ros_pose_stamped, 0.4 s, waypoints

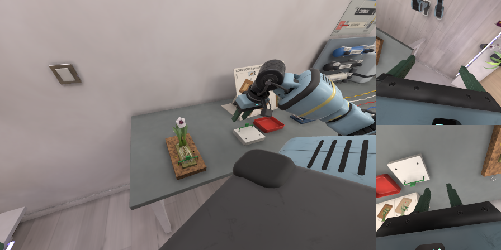R 366 -509 147, 28 -9 -96, 36 93 2, 40. L 320 161 284, 0 0 -100, 0 100 0, 110. Base. Head -40 40. Camera 174 -54 474, 59 -49 -64, -64 -77 0
right_pose: {position: {x: 0.3661, y: -0.5090, z: 0.1474}, orientation: {x: 0.183, y: 0.972, z: -0.019, w: 0.146}}
right_gripper: {position: 0.0398}
left_pose: {position: {x: 0.3198, y: 0.1607, z: 0.2842}, orientation: {x: -0.001, y: -1.000, z: 0.000, w: 0.000}}
left_gripper: {position: 0.1100}
base: {forward: 0.0000, left: 0.0000, turn_left: 0.000}
head: {pan: -0.697, tilt: 0.699}

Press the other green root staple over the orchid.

right_pose: {position: {x: 0.3536, y: -0.6078, z: 0.0928}, orientation: {x: 0.184, y: 0.973, z: -0.024, w: 0.135}}
left_pose: {position: {x: 0.3198, y: 0.1606, z: 0.2841}, orientation: {x: -0.001, y: -1.000, z: 0.000, w: 0.000}}
head: {pan: -0.695, tilt: 0.698}
